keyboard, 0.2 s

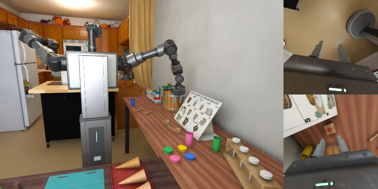R 338 378 1419, 0 100 -2, -99 0 -14, 40. L -860 177 1592, 0 100 0, 72 0 -69, 48. Base. Camera 519, 1 22 98, 100 -3 0

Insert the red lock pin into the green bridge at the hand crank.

R> d3 f27 s4 i1
